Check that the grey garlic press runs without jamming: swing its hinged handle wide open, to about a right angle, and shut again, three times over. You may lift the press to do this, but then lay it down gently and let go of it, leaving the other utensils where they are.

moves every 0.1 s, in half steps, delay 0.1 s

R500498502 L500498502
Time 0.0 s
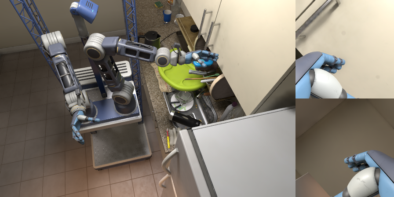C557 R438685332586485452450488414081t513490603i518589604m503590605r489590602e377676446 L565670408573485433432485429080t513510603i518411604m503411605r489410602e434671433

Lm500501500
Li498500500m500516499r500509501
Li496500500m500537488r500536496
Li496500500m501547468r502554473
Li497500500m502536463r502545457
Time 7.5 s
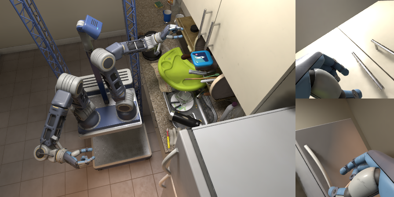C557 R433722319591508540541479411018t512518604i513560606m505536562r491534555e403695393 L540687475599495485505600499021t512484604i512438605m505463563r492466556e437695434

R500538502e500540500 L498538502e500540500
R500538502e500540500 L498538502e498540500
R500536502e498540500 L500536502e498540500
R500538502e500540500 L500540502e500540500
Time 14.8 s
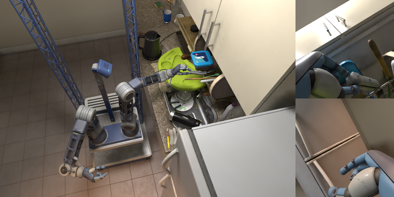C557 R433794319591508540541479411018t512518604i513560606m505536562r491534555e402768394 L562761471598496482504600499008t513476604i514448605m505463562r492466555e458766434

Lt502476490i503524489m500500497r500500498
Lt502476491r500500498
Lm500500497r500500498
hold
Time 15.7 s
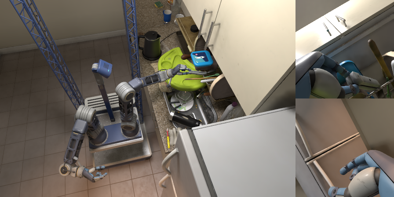C557 R433794319591508540541479411018t512518604i513560606m505536562r491534555e402768394 L562761471598496482504600499007t513475604i513448605m505463554r492466549e458766434

Lt500503500i501497500
Lt500503500i500497500
hold
Lt500501500
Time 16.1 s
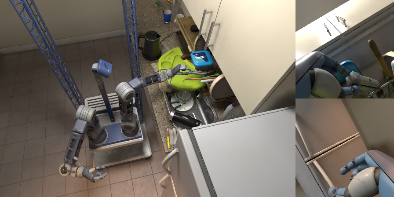C557 R433794319591508540541479411018t512518604i513560606m505536562r491534555e402768394 L562761471598496482504600499011t513478604i514445605m505463556r492466551e458766434

hold
L500496502
L502496504
L504498504m500500501r500500501
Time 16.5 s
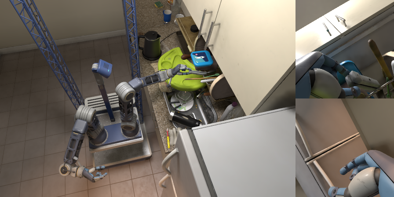C557 R433794319591508540541479411018t512518604i513560606m505536562r491534555e402768394 L562761471598496482504600499013t513479604i514444605m505463556r492466551e458766434

Li500499500m500500504r500500503
L502498502i499499500m500500505r500500503
Lm500500502r500500503
L500500502m500500502r500500502
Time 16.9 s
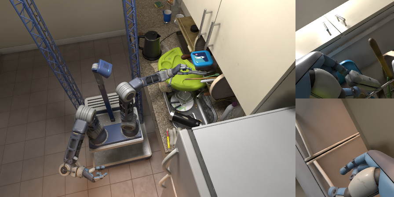C557 R433794319591508540541479411018t512518604i513560606m505536562r491534555e402768394 L563761471598496482504600499013t513479604i513443605m505463559r492466553e459766434

Lt500496500i500505500m500500503r500500502
hold
Lt500496500i500506500
Lt500501500i500502499
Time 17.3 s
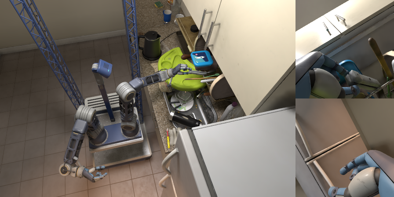C557 R433794319591508540541479411018t512518604i513560606m505536562r491534555e402768394 L563761471598496482504600499009t513477604i513446606m505464562r492466555e459766434

Lt501491498i502511497m500500499r500500499
Lt502482494i504519493m500500497r500500497
Lt502475490i504523489
Lm500500497
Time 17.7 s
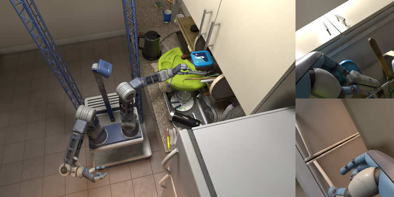C557 R433794319591508540541479411018t512518604i513560606m505536562r491534555e402768394 L563761471598496482504600499007t513476604i515448605m505463561r492466554e459766434

Lt502475490i502523489m500500497r500500498
Lt503476491r500500498
Lm500500497r500500498
hold
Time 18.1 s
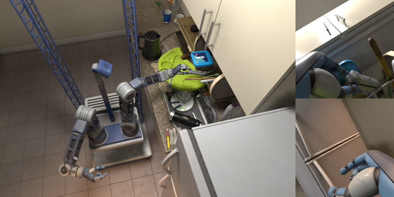C557 R433794319591508540541479411018t512518604i513560606m505536562r491534555e402768394 L563761471598496482504600499007t513475604i513448605m505463557r492466551e459766434

Lm500500497r500500498
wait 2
R494498500 L496492502498498496500i504523490m500499498r500499498
R488496495500504500500 L488486501499498490500
R486496493500506500500 L466486498499500490500
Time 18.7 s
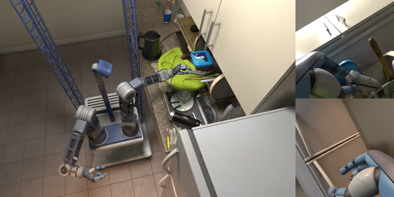C557 R433794318591508540541479411018t512518604i513560606m505536562r491534555e402768394 L563760471598495483505600499007t513475604i513448605m506463554r492466549e459766434

R484496493498506500500 L440486496499500490500
R480494493498506500500 L420482493499500490500t505476491r500499499
R479494491500508500500 L408476490499500492500
R479494491500508500500 L404466490499500492500e394520499
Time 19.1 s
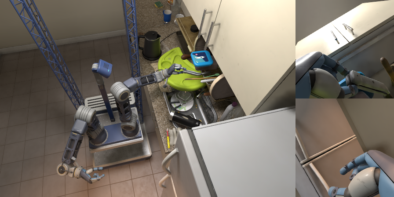C557 R429793316593508536537479409018t512518604i513560606m505536562r491534555e401768394 L551757470598488483512599498007t511474604i515448606m506462553r492465547e447767435

R481494491500506500500 L407460488499500492500t507477491i503525488r500499500e398526491
R483496491500506500500 L416460474498502494500e403530485
R482496493500506500500 L425460457500502496500e410532474
R484496493500506500500 L440466436502502500500i505524489e418536466
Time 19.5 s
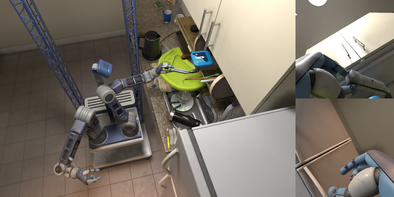C557 R425792313595509531532479408018t512518604i513560606m505536562r491534555e401769393 L531749466597483483517599497007t513474604i513448605m506462553r491464547e424772433

R488496493500506500500 L453470419504504502500e424538467
R490496495 L458470411504504502500t500477491e425544485
R490496497500504500500 L458472411504504504500e423550509
L460482413509508509500e433550515
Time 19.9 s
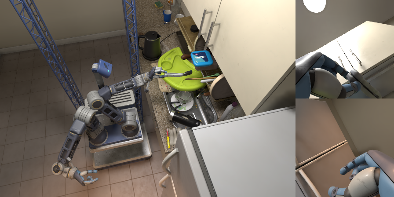C557 R422791312596509527528479406018t512518604i513560606m505536562r491534555e401769392 L520742448597485481515599499006t518474604i513448605m506462553r491464547e406781427

L460492415515512515500t497478491e445546514
R500498502 L462500415519516519500e453542519
L464506417521518521500e462536522
L464508417521518521500e473530518
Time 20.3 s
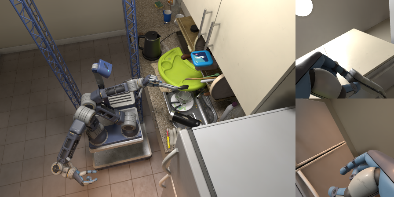C557 R422791311596509526527479406018t512518604i513560606m505536562r491534555e401769393 L511741428596498472505600508006t517474604i513448605m506462553r491464547e393791430

L464508417520518523500e479524517
L463508419520518523500e487516515
L465508419521518521500e492508499
L463514421521518521500e494504476
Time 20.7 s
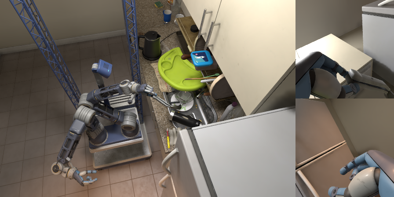C557 R422791311596509526527479406018t512518604i513560606m505536562r491534555e401769393 L503744409590520461489596525007t515474604i513448605m506462553r491464547e388797434

L465524425520518523500e494502466
L465532431520518525500e497504482
L464536433520518525500t500478491i505525488e498502500
L462536435520518523500e500500504
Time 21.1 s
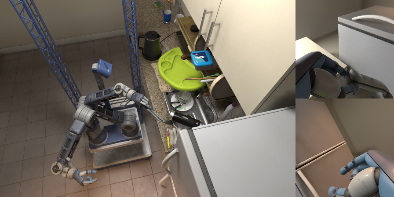C557 R422791311596509526527479406018t512518604i513560606m505536562r491534555e401769393 L495750392578542455477588542007t514474604i513448605m506462553r491464547e387797428

L462536435521518521500e502496500
L462536433520518523500e506494498
L464536433520516523500e510490495
L464538433520518523500e512486495
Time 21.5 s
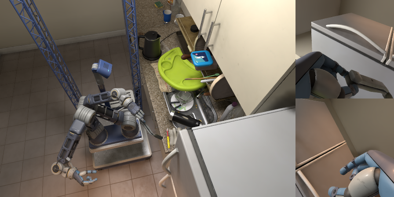C557 R422791311596509526527479406018t512518604i513560606m505536562r491534555e401769393 L486759376563563454469574559007t512474604i513448605m506462553r491464547e388797428

L464536433520518523500e516482499
R500498502 L464536433520518523500e518480497
L464538433520518523500e522478496
L465538431520518523500e528474498
